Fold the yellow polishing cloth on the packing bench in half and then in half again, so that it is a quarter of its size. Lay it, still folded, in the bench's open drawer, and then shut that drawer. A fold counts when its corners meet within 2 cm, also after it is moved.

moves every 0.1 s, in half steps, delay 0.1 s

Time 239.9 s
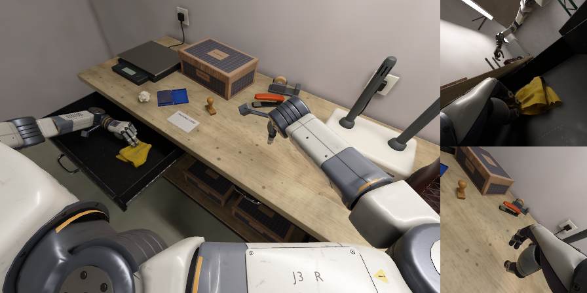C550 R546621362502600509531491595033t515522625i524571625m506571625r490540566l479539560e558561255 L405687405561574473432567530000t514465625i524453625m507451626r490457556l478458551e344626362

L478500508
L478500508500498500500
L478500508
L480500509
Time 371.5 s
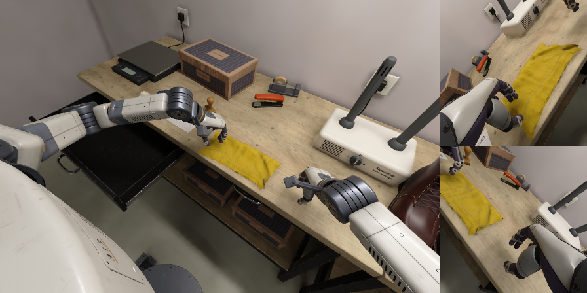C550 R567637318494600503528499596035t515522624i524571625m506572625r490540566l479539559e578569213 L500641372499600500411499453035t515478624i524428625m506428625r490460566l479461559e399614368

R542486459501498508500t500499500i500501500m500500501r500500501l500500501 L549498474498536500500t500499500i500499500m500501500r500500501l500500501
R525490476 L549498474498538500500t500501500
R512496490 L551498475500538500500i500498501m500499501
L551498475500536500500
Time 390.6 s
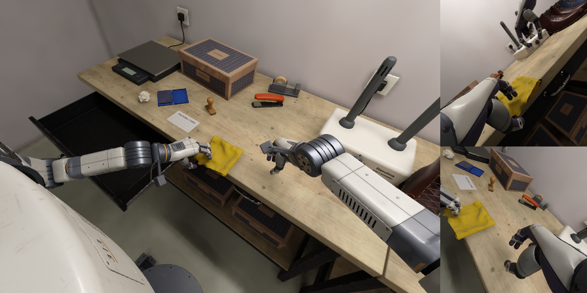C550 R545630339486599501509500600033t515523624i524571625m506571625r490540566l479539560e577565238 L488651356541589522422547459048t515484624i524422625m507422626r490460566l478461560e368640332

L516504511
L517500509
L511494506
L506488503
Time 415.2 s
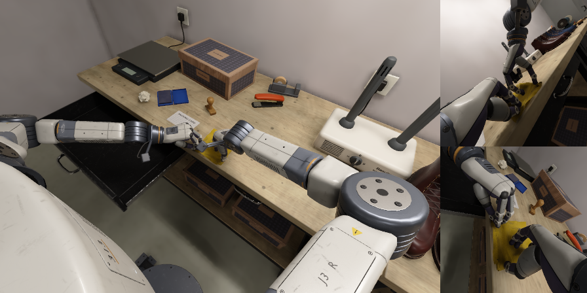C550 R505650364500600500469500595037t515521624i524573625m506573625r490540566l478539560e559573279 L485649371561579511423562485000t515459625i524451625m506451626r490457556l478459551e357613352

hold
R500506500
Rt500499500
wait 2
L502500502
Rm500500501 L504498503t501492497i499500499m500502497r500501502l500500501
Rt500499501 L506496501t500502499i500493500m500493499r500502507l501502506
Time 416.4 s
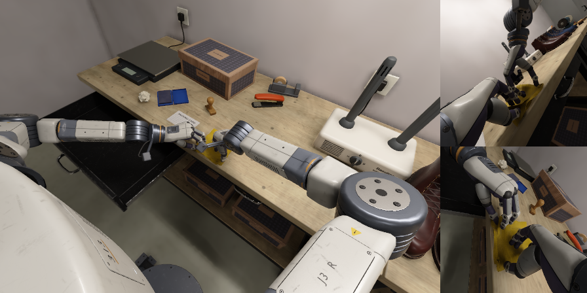C550 R505650364500600501469499595037t515521625i523573626m506573626r490540566l478539560e559574279 L486648372561579511423562485011t515466624i524440626m506440625r490460562l479461558e358613353

Ri501501500 L499498506i500500499r500500502
L493500505r500500502
L491502504r500500502
Rt500498500m500501500 L487502506
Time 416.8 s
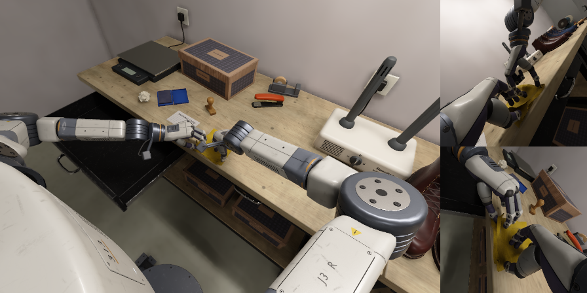C550 R505650365500600501469499595037t515521625i524573626m506573626r490540566l478539560e559574279 L485648372561579511423562485016t515468624i524438625m506438625r490460564l478461559e357612353

L486500508
L484500509
Ri500501500 L482500509
Rt500499500 L481500507
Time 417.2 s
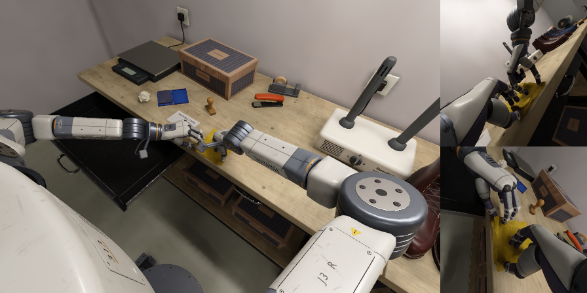C550 R505650365500600501469499595037t515521625i524573626m506573625r490540566l478539560e559574279 L482648374561579511423562485016t515468624i524438625m506438625r490460566l478461559e355609353

L479498506
L475494506
L473492503
Rt500499500 L474488499
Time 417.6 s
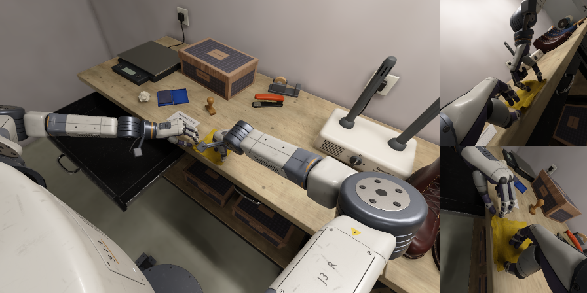C550 R505650365500600501469499595037t515521625i524573626m506573625r490540566l478539560e559574279 L478647375561579511423562485016t515468624i524438625m506438625r490460566l478461559e352605353

Rt500499499i500502499 L476486498
L480488496
Rm500501500 L484490499
hold
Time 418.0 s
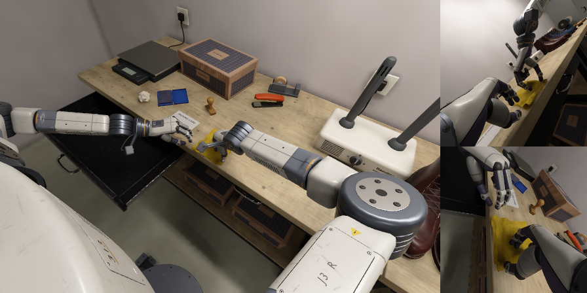C550 R505650364500600501469499595038t515520624i524574625m506573625r490540566l478539560e559574279 L472645375561579511423562485016t515468624i524438625m506438625r490460566l478461559e347600351

Rt500499501i499500501
hold
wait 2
Ri500499500
R502506500500502500500 L502500500t500496500i500504500m500504500
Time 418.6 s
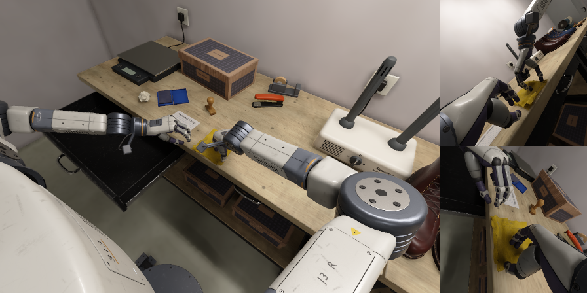C550 R505650364500600501469499595038t515520624i523574625m506573625r490540566l478539560e559574279 L471644375561579511423562485016t515468624i524438625m506438625r490460566l478461559e346599351

L507500495
Ri501500500 L516498489t500496500i500504500m500505500
L534496480t500496500i500505500m500505500
L552496471t500496500m500505500
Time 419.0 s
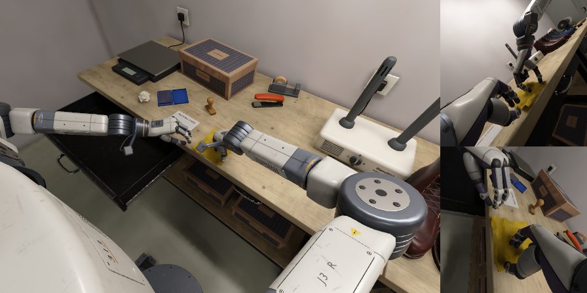C550 R505650365500600501470499595038t515520624i524573625m506573625r490540566l478539560e559574279 L474643373561579511423562485007t515464624i524442625m506443625r490460566l478461559e347601351

L568500461t500496500i500505500m500505500
L574506459t500496500i500505500m500504500
L570512462t500496500m500503500
L556518469t500498499i499501499
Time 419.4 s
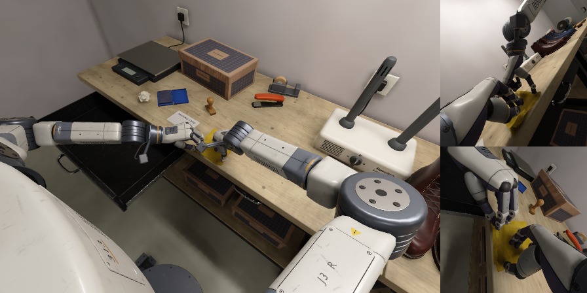C550 R505650365500600501470499595038t515520624i524573625m506573625r490540566l478539560e559574279 L488644365561579511423562485000t515459624i524448626m506448625r490460566l478461559e356614351

L538522482t500493498i499504499m500504499r500500499l501500499
Rt500500501m499500501 L520524491t501489496i498506498m500506497r500500497l501500497
L509520497t500496499i499503499m500502499
Ri499500500 L500514502r500500497l500500497
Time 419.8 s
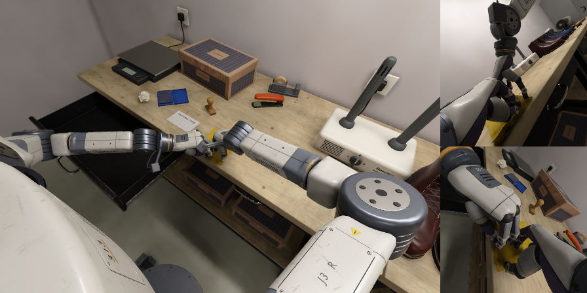C550 R505650365500600501470499595038t515520625i524573625m506573626r490540566l478539560e559574279 L495648361561579511423562485000t515458624i523450625m507450625r490460564l479460557e364624349

L495506507t501493498i499504499m499504498r500500497
Rt501499500 L488502510t501489496i499506498m499506497l500500498
Rm501500499 L483500513r500499497l500499498
Rt501499499 L479502517l501499498
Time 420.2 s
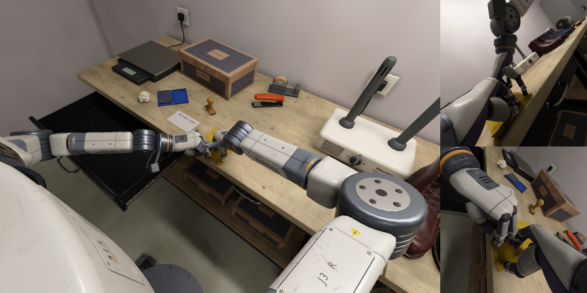C550 R505650365500600501470499595037t515521625i523573625m506573626r490540566l478539560e559574279 L493649363561579511423562485000t515457624i524450625m506451625r490460560l479460555e364624349

Ri501500500 L476502520r500499497l500499498
L476502520l500499498
L476500520r500499498
L476500520r500499499l500499499
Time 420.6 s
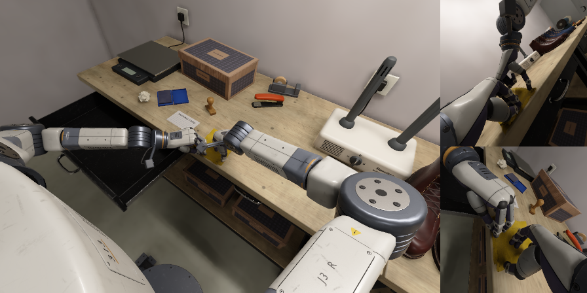C550 R505650365500600501470499595038t515520624i524573625m506573625r490540566l478539560e559574279 L488650366561579511423562485000t515457624i524450625m506451625r490459557l478459552e359619350

L476500518r500499499
L479500517r500499499
Rt500500501 L479500517
L479500515
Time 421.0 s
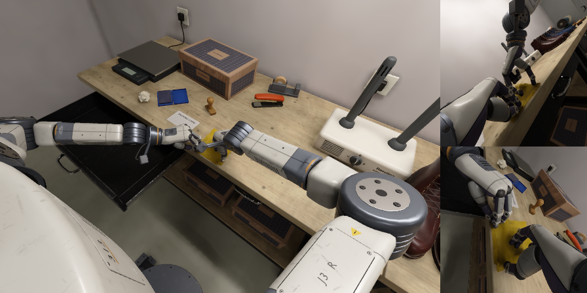C550 R505650365500600501470499595038t515520624i524573625m506573625r490540566l478539560e559574279 L483649370561579511423562485000t515457624i524450625m506451625r490457556l478458551e356614351

L482496511
Ri499500500 L482492509
L479482506
L475474506
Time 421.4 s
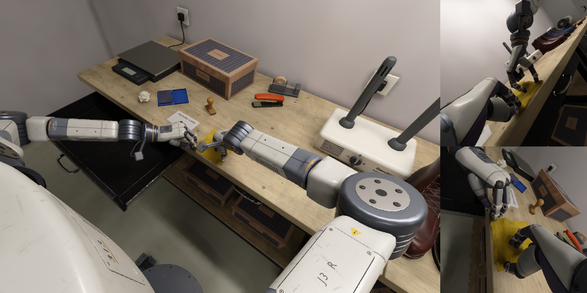C550 R505650365500600501470499595037t515521625i524573625m506573625r490540566l478539560e559574279 L479648372561579511423562485000t515457624i524450625m506451625r490457556l478458551e353609351

L469470505
L465472504
Rt500499500 L475484504
Ri501500501
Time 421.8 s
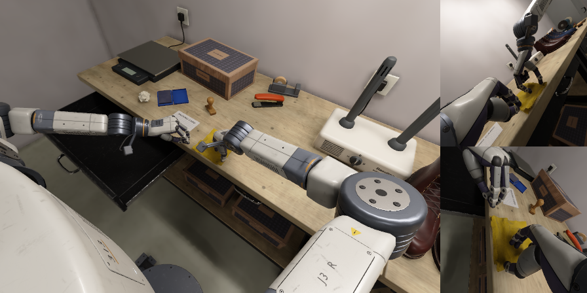C550 R505650365500600501470499595037t515521625i523573625m506573625r490540566l478539560e559574279 L472642373561579511423562485000t515457624i524450625m506451625r490457556l478458551e347601350

Lt500497499i499502499m500501499l500500499
Lr500500501l501501501
R500506498 L502500500r500501503l501501502
R500506498502500502500 L506500499499498504500t500498499i499501499m500501499r500501502l501501502
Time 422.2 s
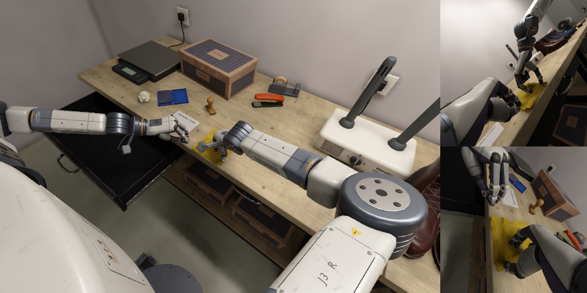C550 R505650365500600501470499595037t515520625i524573626m506573625r490540566l478539560e559574279 L472642373561579511423562485000t515458624i524450625m506450625r490457557l478459551e346599350

R500504498506500503500i500500499 L517500495499494508500t500503500i500496500m501496500r500501502l501502503
R503504496509500504500 L530502491498490510500t500508500i501490501m501491500r500501506l501502506
R503502496511500504500e511510486 L539504487498488510500t500509501i501490501m500490501l500501505
R501502496513500504500 L546506482498488510500i500494500r500501504
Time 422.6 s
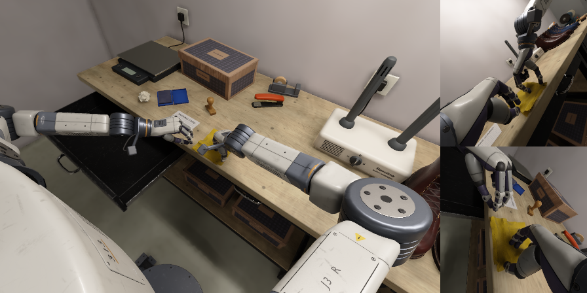C550 R505650364498600506470494595037t515520624i524573625m506573625r490540566l478539560e561575277 L476642372556582513420557480004t515463624i524443626m507443625r490459562l479461557e349604351

R501502496513500504500 L550508481498488510500m500497500r500500502l500500502
R501502496511500504500 L550510483498488510500r500500502
R502504498511500504500t500500499 L545510486498488510500t500501500
R502504498509500504500 L534510490499492508500
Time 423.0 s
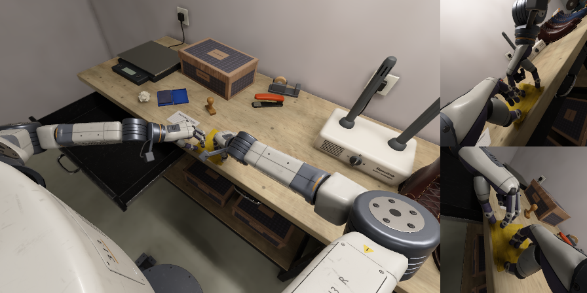C550 R505649364495599514470485594037t515520624i524573625m506573625r490540566l478539560e563578273 L486644368548586517419551472013t515467625i524439625m506439625r490460566l479461559e359618350

L519512493499496504500
R500504500 L509512497
R500504500502500500500t500500501 L502512500
Rt500500501
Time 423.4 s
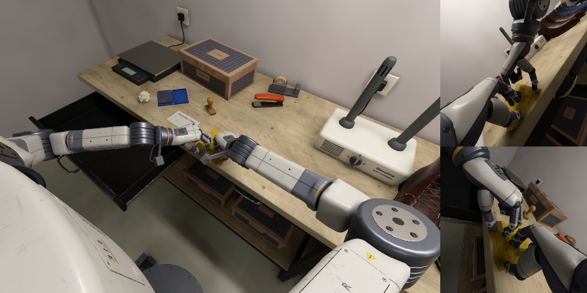C550 R506649364494598517470482594037t515521623i524573625m506573625r490540566l478539560e565580271 L490647367546587517418549470014t515468625i524439625m506439625r490460566l479461560e365625349

L500504500
hold
R500504502
hold
Rt501499501
L502504502
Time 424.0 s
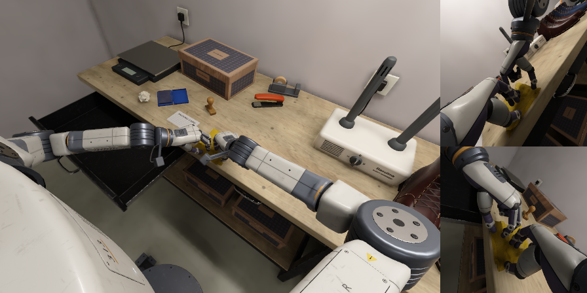C550 R506649364494598518470481594037t515521624i524573625m506573625r490540566l478539560e565581271 L490647367546587517418549470014t515468625i524439625m506439625r490460566l479461560e365625349

L502506502
Rt501499500 L502508500
L500508500
L500508500
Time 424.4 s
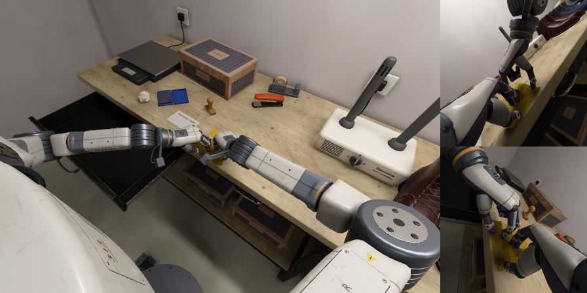C550 R506649364494598518470481594037t515521625i524573625m506573625r490540566l478539560e565581271 L490648367546587517418549470014t515468625i524439625m506439625r490460566l479461560e365626348

L500508502
L500508502
R500500502 L502500500t500502500
Rt501498500 Lt500503500
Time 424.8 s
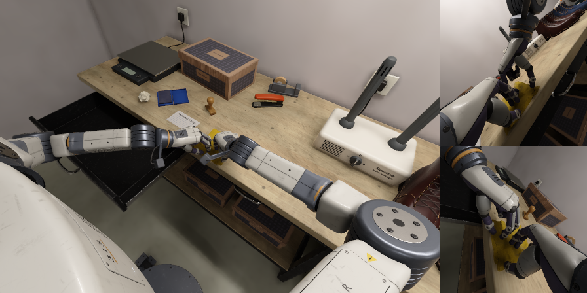C550 R506649364494598518470481594037t515521624i524573625m506573625r490540566l478539560e565581271 L490649367546587517418549470011t515465624i524439625m506439625r490460566l479461560e365626348

L502500502t500503500
R500502500
Lt500503501
hold
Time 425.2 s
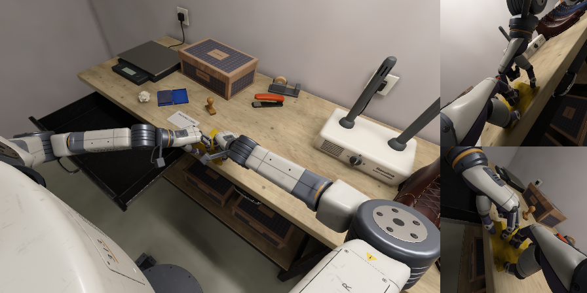C550 R505649364494598518470481594038t515520624i524573625m506573625r490540566l478539560e565581271 L490649367546587517418549470013t515467624i524439625m506439625r490460566l479461560e365626348

Rt500499500 L500502500
R502504500t500499500 L500504500
R500506500t500500501 L498506500
L498506502
L497506504
Rt500499500 L495506505t501504501
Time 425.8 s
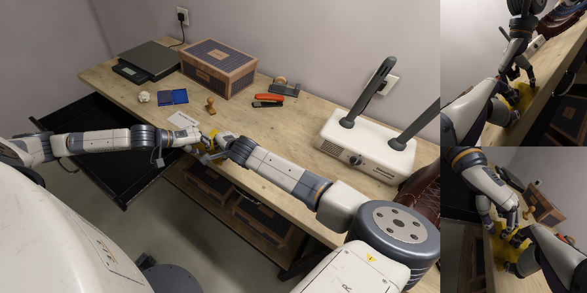C550 R505649364494598518470481594037t515521625i524573625m506573625r490540566l478539560e565581271 L490649367546587517418549470012t515466624i524439625m506439625r490460566l479461560e365626348

L493506507
L492504509t500506501
L492504511t499506502
L492504509t498507502
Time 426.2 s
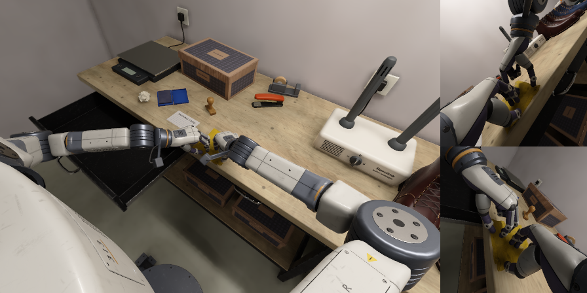C550 R505649364494598518470481594037t515521625i524573625m506573625r490540566l478539560e565581271 L489649368546587517418549470011t517465624i524439625m506439625r490460566l479461560e364625348

hold
L497506506t497508501
Rt500498499 L499506506500500502500
Lt496509501
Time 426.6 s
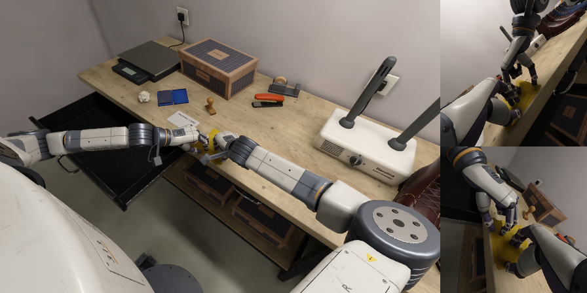C550 R505649364494598518470481594036t515521625i524573625m506573625r490540566l478539560e565581271 L488649368546587517418549470012t517465624i524439625m506439625r490460566l479461560e363624348

Rt500497500
R502504502
L498504502t496509502
L500500502t496509502
L500494502t496509502
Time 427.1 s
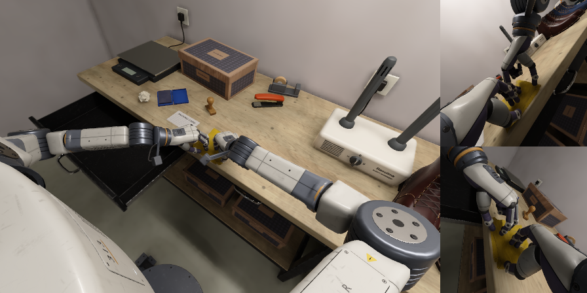C550 R505649364494598518470481594037t516521624i524573625m506573625r490540566l478539560e565581271 L488649369546587517418549470013t516467624i524439625m506439625r490460566l479461560e363624349

L498488502
Rt499497501 L491482503
L478478508t500499500
L461476513t502494499
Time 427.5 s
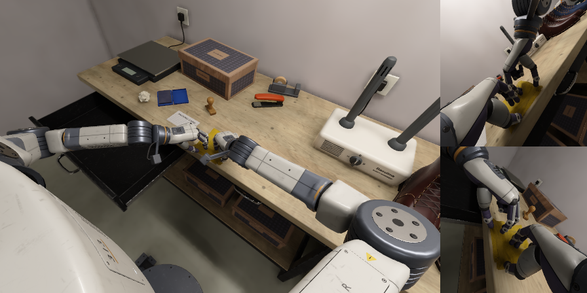C550 R505649364494598518470481594037t515521624i524573625m506573625r490540566l478539560e565581271 L487646369545588517418548470021t512475626i524439625m506439625r490460566l479461560e363622349

Rt499497501 L445482521t503493499
L441490524t502495499
L447496525
L462498522
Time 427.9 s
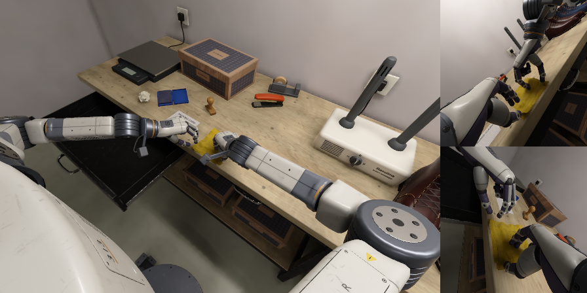C550 R505649364494598518470481594037t515521625i524573625m506573625r490540566l478539560e565581271 L477643372545588517418548470015t515469625i524439625m506439625r490460566l479461560e352611350

L481500513
hold
hold
Rt499497500
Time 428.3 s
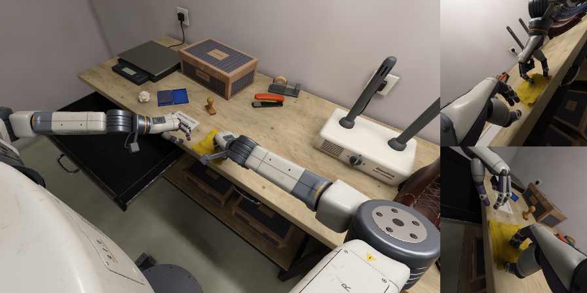C550 R505649364494598518470481594037t515521625i524573625m506573625r490540566l478539560e565581271 L471642375545587517418548470014t515468625i524439625m506439625r490460566l479461560e348605349

hold
L506504503497494504500
L511508506494486509500
L519512507494482511500
L523518510494480513500
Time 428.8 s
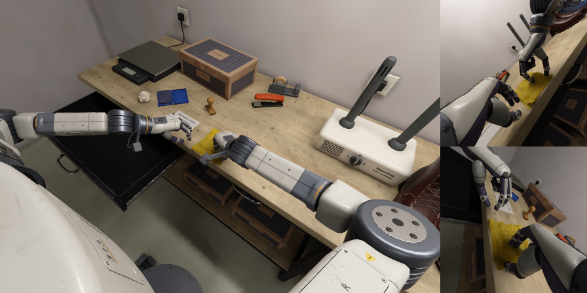C550 R505649364494598518470481594037t515521624i524573625m506573625r490540566l478539560e565581271 L472643376542589517418545465014t515468625i524439625m506439625r490460566l479461560e350608349

L523522510494480513500
L521522510494480513500
L515520505496486509500
L510516502
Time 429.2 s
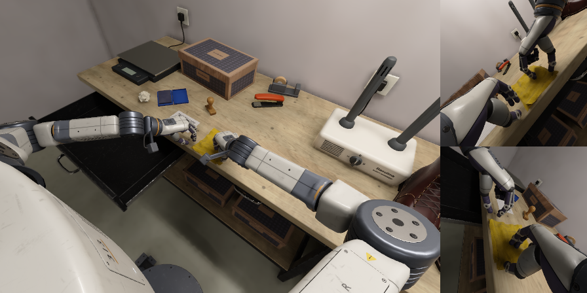C550 R505649364494598518470481594037t515521624i524573625m506573625r490540566l478539560e565581271 L476647378531593518420536452014t515468625i524439625m506439625r490460566l479461560e359618350

L504512499
Rt499496500 L502506498
L505506497
L509506496t501501500
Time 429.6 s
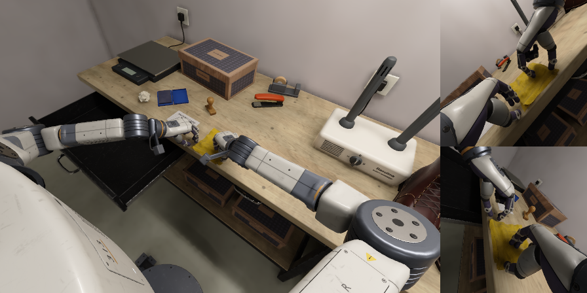C550 R505649364494598518470481594037t515521624i524573625m506573625r490540566l478539560e565581271 L477649378529594519421535449013t514467624i524439625m506439625r490460566l479461560e362621350

L511506494
L511506494t502502500
L512504492t502503501
L510504492t502504501
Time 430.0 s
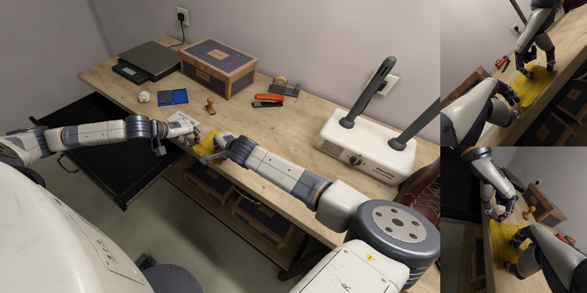C550 R505649364494598518470481594037t515520624i524573625m506573625r490540566l478539560e565581271 L479650377529594519421534449012t514466624i524439625m506439625r490460566l479461560e363623349

L509504494t502504501
L507504495498500500500t502504501
L505504497
Rt499497501 Lt503504501
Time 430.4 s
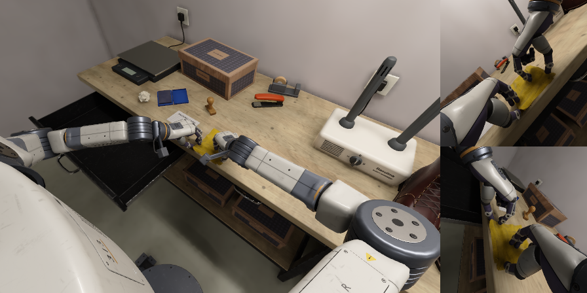C550 R505649364494598518470481594037t515520624i524573625m506573625r490540566l478539560e565581271 L481649375529594519421534449013t514467624i524439625m506439625r490460566l479461560e365624349

hold
Lt503505501
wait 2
L500500500
L496496499
L489492502t500504501
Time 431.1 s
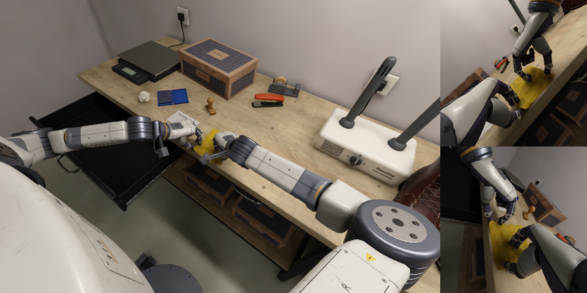C550 R505649364494598518470481594037t515521625i524573625m506573625r490540566l478539560e565581271 L481649375529594518421534449015t517469624i524439625m506439625r490460566l479461560e365624349

L481486503t499500501
L473478501t498497500
L470474499
Rt499497500 L472476499t499498499
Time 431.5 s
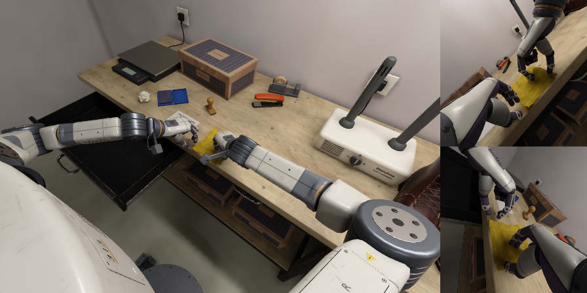C550 R505649364494598518470481594037t515521625i524573625m506573625r490540566l478539560e565581271 L476645375529594518421534449015t516469625i524439625m506439625r490460566l479461560e361620350

L476482498
L488490500
hold
hold
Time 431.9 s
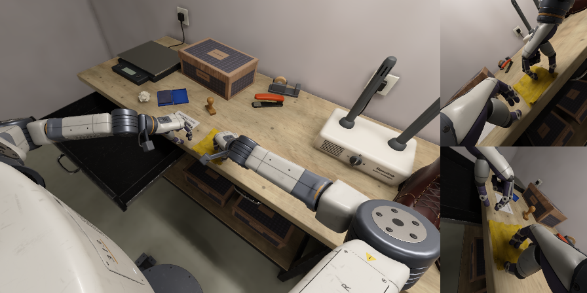C550 R505649364494598518470481594037t515521624i524573625m506573625r490540566l478539560e565581271 L472642375529594518421534449014t515468624i524439625m506439625r490460566l479461560e356615350

L500500500
Rt499494500i500503500m500503500 L500500500t500502500i500497500m500497500
R502498502t499481499i500514500m500514500 L502500502t500508500i500491500m500491500
R501486504t500479499 L504500503500502498500
R499474508498496500500t500482499 L504500503503506494500
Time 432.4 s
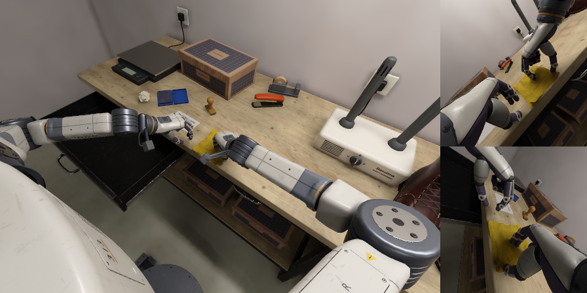C550 R505649364494598518471481594056t514510624i524582625m507582625r490540566l478539560e565581271 L472642375529594518421534449025t515473624i524433625m506433625r490460566l479461560e356615350

R496466509498492498500t501496500 L502500500503510492500
R498470514496486497500t500505500 L498500500504512489500t500501500
R501478518493480495500t500507501 L498500500504514487500
R505482529493478495500 L496502499505516485500
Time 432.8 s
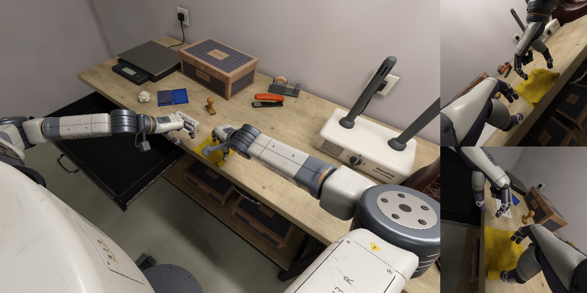C550 R505643366494599515463484592068t515504624i524586625m506587625r490540566l478539560e564573273 L473642375537591518420541456031t515476624i524430625m506430625r490460566l479461560e354613349

R511488539493478495500 L494504497505518483500
R515496543492478497500t500501500 L493508495505520483500
R513500539492476497500 L493506495505520483500
R510506532492476497500 L493506495506520481500
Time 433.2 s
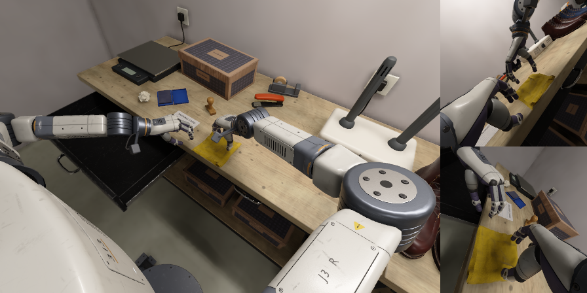C550 R507641374496600509448490585065t515507624i524587625m506587625r490540566l478539560e559569280 L472643374550585516420552469031t515476624i524430625m506430625r490460566l479461560e348608347

R510508526493476495500 L493506495506522481500
R503514519493476495500 L491508494506522481500
R498518510495478495500 L490504498505520483500
R497524504495480495500 L491506496505518483500
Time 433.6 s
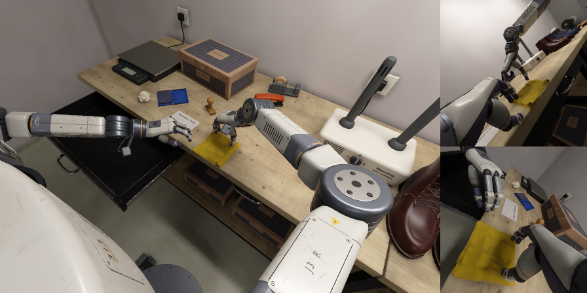C550 R509643379498600503434497575065t515507624i524587625m506587625r490540566l478539560e554578285 L471644373563577511425564483031t515476624i524430625m506430625r490460566l479461560e345602348

R498526500496484497500e483514515 L492504497505516485500
R498526498e490512510 L494504497504514487500
R500524498498498498500 L494504497502512488500
R502520498 L496504497501510492500
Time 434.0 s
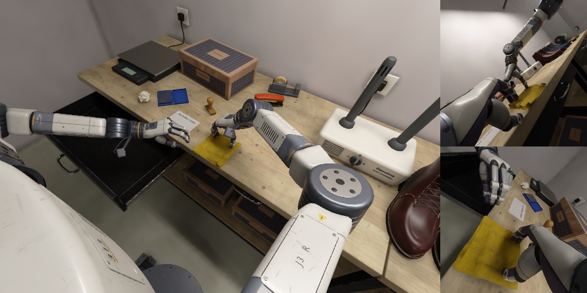C550 R508648379499600500428499569065t515507624i524587625m506587625r490540566l478539560e550582288 L470644372571570506431572494031t515476624i524430625m506430625r490460566l479461560e345599349

R502514498500500500500 L498502498501506494500
R502510498
R502508498 L500500498500502500500
R501508496 L500500500
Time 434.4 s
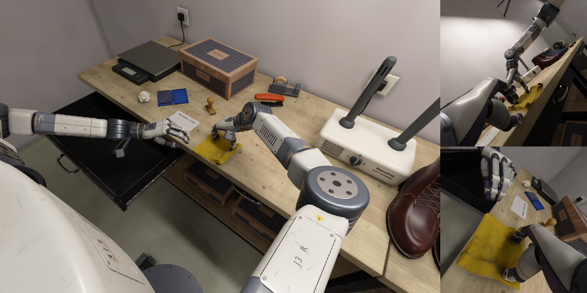C550 R509650379500600500428500569064t515507624i524587625m506587625r490540566l478539560e550583288 L469644372574567503433574497031t515476624i524430625m506430625r490460566l479461560e346600350

R499506494m500499501
R496506491t501500500 L500502502
R492506486
R489506482
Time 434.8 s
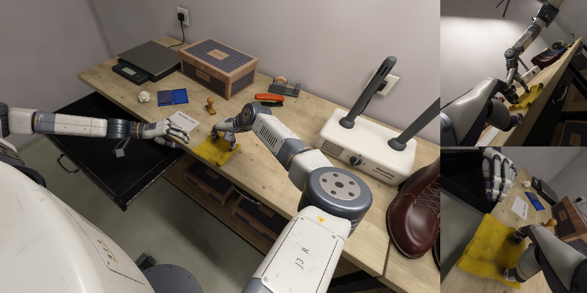C550 R508650378500600501428499569064t514507624i524587625m506586625r490540566l478539560e551583287 L469644372574567503433574497031t515476624i524430625m506430625r490460566l479461560e346599350

R485508479t502500500
R487508481
R489506484
hold
